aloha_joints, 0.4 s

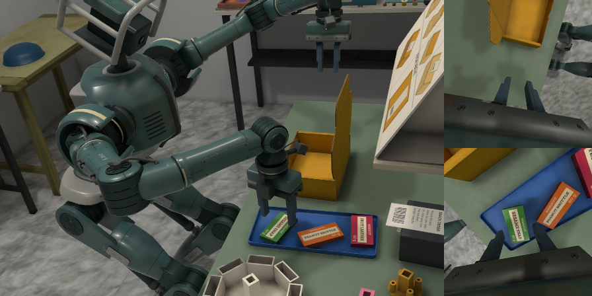R joints 105 44 -100 93 -79 90 -26, 496 -219 787, 1 0 -100, 96 -28 1, 59. L joints 111 38 -85 70 -70 106 -52, 526 224 939, 0 -19 -98, -100 0 0, 30. Torso joints 155. Base. Camera 783 -1037 1529, -37 76 -53, 93 35 -14
[1.938, 0.665, -1.480, 1.223, -1.229, 1.851, -0.912, 0.27, 1.841, 0.763, -1.748, 1.622, -1.386, 1.567, -0.447, 0.54, 0.155, 0.000, 0.000, 0.000]

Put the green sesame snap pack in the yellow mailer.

[1.938, 0.665, -1.480, 1.223, -1.229, 1.851, -0.912, 0.27, 1.787, 0.770, -1.767, 1.643, -1.429, 1.511, -0.435, 0.54, 0.155, 0.000, 0.000, 0.000]
